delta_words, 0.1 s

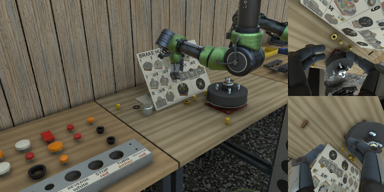R 453 416 1313, 0 100 0, -2 0 -100, 59, tips 0 -39 145, 12 38 146, -12 37 146. L 157 447 1177, 22 96 19, 36 -26 90, 47, tips 0 33 130, 12 -32 131, -12 -31 131. Base. Camera 618, -2 43 90, 100 5 0

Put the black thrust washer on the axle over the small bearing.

R up 1 tipaway 0 open 1t500500500i500500500m500500500 L left 65 down 4 near 44 tipaway 4 ccw 9 tipright 1 open 1t500500500i500500500m500500500 B500500500
